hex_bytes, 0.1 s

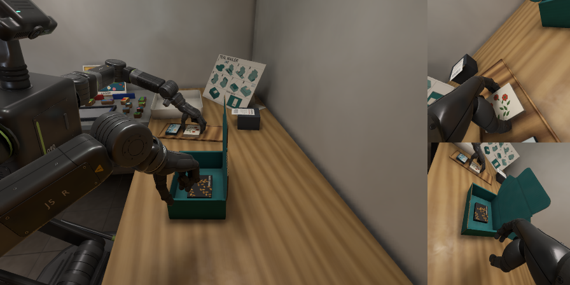R -85 365 394, 8 100 -3, 51 -1 86, 36, tips 15 21 124, 24 72 125, 6 73 125, -10 40 66, -22 39 59. L -103 519 998, 2 100 -1, -99 2 14, 70, tips 15 -3 124, 23 -89 125, 6 -89 125, -10 -40 61, -21 -40 55. Base. Camera 539, 0 51 86, 100 1 0

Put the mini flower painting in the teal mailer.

800800800800800800A0D8008008008008008008008008008008008008008008007FD7FD7D68008008006B5800800800800800800800800800800800800800800800800800800
